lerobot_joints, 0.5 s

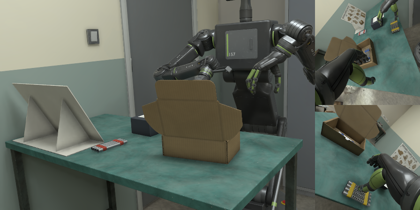R joints 50 31 -74 128 8 -104 79, 426 -86 121, 21 -6 -98, 97 -9 21, 82, tips 15 -2 124, 21 95 125, 4 95 125, -13 95 122, -27 96 106. L joints 54 29 -16 79 71 -103 -47, 540 236 214, 1 0 -100, -33 95 0, 60, tips 15 -9 124, 21 -84 125, 4 -84 125, -12 -85 122, -28 -87 110. Torso joints 422. Base. Camera 1660 536 399, -81 -55 -19, -55 83 -6
{"right_j1.pos": 50.4, "right_j2.pos": 30.9, "right_j3.pos": -74.3, "right_j4.pos": 128.2, "right_j5.pos": 8.4, "right_j6.pos": -104.2, "right_j7.pos": 79.4, "right_grip.pos": 85, "right_thumb_x.pos": 15.1, "right_thumb_y.pos": -1.8, "right_thumb_z.pos": 124.3, "right_index_x.pos": 21.0, "right_index_y.pos": 94.9, "right_index_z.pos": 125.3, "right_middle_x.pos": 4.2, "right_middle_y.pos": 95.1, "right_middle_z.pos": 125.4, "right_ring_x.pos": -12.8, "right_ring_y.pos": 95.4, "right_ring_z.pos": 121.8, "right_little_x.pos": -27.3, "right_little_y.pos": 96.2, "right_little_z.pos": 106.5, "left_j1.pos": 53.7, "left_j2.pos": 29.3, "left_j3.pos": -16.0, "left_j4.pos": 78.8, "left_j5.pos": 70.7, "left_j6.pos": -102.9, "left_j7.pos": -47.1, "left_grip.pos": 63, "left_thumb_x.pos": 15.1, "left_thumb_y.pos": -9.0, "left_thumb_z.pos": 124.2, "left_index_x.pos": 20.6, "left_index_y.pos": -84.2, "left_index_z.pos": 125.0, "left_middle_x.pos": 4.3, "left_middle_y.pos": -84.4, "left_middle_z.pos": 125.5, "left_ring_x.pos": -12.4, "left_ring_y.pos": -84.8, "left_ring_z.pos": 121.5, "left_little_x.pos": -27.6, "left_little_y.pos": -86.6, "left_little_z.pos": 109.5, "t1.pos": 421.9, "forward.pos": 0.0, "left.pos": 0.0, "turn_left.pos": 0.0}

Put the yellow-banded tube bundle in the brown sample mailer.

{"right_j1.pos": 50.4, "right_j2.pos": 30.9, "right_j3.pos": -74.4, "right_j4.pos": 128.6, "right_j5.pos": 8.2, "right_j6.pos": -104.5, "right_j7.pos": 79.5, "right_grip.pos": 85, "right_thumb_x.pos": 14.8, "right_thumb_y.pos": -1.2, "right_thumb_z.pos": 124.0, "right_index_x.pos": 21.0, "right_index_y.pos": 94.9, "right_index_z.pos": 125.3, "right_middle_x.pos": 4.2, "right_middle_y.pos": 95.0, "right_middle_z.pos": 125.5, "right_ring_x.pos": -12.7, "right_ring_y.pos": 95.5, "right_ring_z.pos": 121.8, "right_little_x.pos": -27.3, "right_little_y.pos": 96.3, "right_little_z.pos": 106.7, "left_j1.pos": 53.5, "left_j2.pos": 29.4, "left_j3.pos": -15.8, "left_j4.pos": 79.4, "left_j5.pos": 70.8, "left_j6.pos": -103.0, "left_j7.pos": -46.8, "left_grip.pos": 63, "left_thumb_x.pos": 15.3, "left_thumb_y.pos": -9.0, "left_thumb_z.pos": 124.2, "left_index_x.pos": 20.2, "left_index_y.pos": -83.5, "left_index_z.pos": 125.2, "left_middle_x.pos": 4.3, "left_middle_y.pos": -84.7, "left_middle_z.pos": 125.2, "left_ring_x.pos": -12.4, "left_ring_y.pos": -85.0, "left_ring_z.pos": 121.5, "left_little_x.pos": -27.3, "left_little_y.pos": -86.4, "left_little_z.pos": 109.2, "t1.pos": 421.9, "forward.pos": -10.4, "left.pos": 0.0, "turn_left.pos": -0.4}
